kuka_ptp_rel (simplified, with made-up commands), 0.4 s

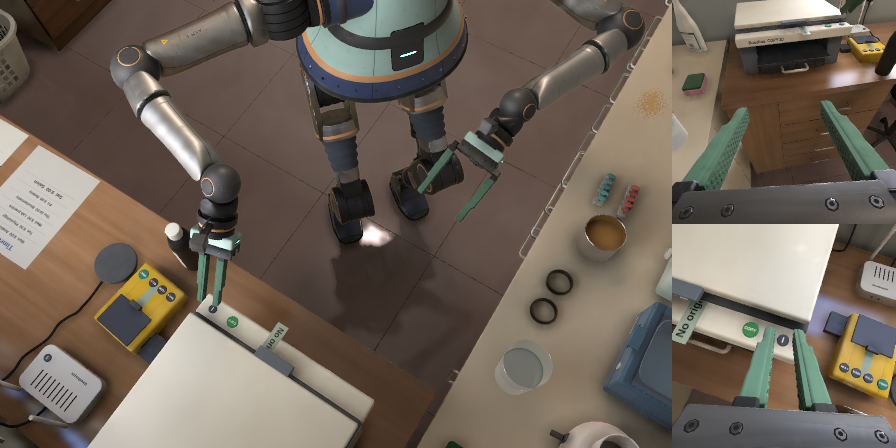R joints 106 86 -111 107 -129 66 70, 483 -536 203, 53 -41 -74, -63 -78 -1, 19. L joints 68 38 -83 114 -135 27 32, 465 -62 216, 42 -82 -38, -88 -47 5, 80. Torso joints 322. Camera 907 -386 1281, -40 10 -91, 34 94 -5

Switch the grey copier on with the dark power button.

R: PTP_REL {A1 4.14, A2 4.52, A3 6.07, A4 10.75, A5 3.35, A6 11.50, A7 -0.80}
R: GRIP(77.2)
